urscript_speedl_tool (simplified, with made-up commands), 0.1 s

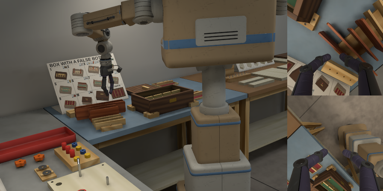R 502 308 1687, 0 100 0, -13 0 -99, 34, tips 0 -25 146, 0 25 147. L -212 444 1688, 0 100 3, -37 3 -93, 19, tips 0 18 146, 0 -18 147. Base. Camera 1381, -2 27 96, 100 7 0

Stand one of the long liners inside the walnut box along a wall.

right: speedl(in_tool([0.000, 0.000, 0.000, 0.00, 0.00, 0.00]), a=5)
right: rq_move(186)
right: set_thumb([0.000, 0.000, 0.000])
right: set_index([0.000, 0.000, 0.000])
left: speedl(in_tool([-0.090, 0.057, -0.001, -0.02, 0.02, -1.35]), a=5)
left: rq_move(216)
left: set_thumb([0.000, 0.000, 0.000])
left: set_index([0.000, 0.000, 0.000])
set_base([0.000, 0.000, 0.00])
